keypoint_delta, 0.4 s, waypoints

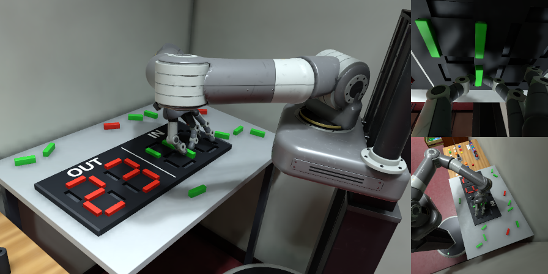R 8 593 1011, 29 94 -16, 59 -4 81, 15, tips 0 -21 175, 30 96 176, 0 17 178, -30 94 176. Camera 1439, 5 48 88, 99 -11 0

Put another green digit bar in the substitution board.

R539475498441515520468511557t500489500i500523486m500511500r500523487
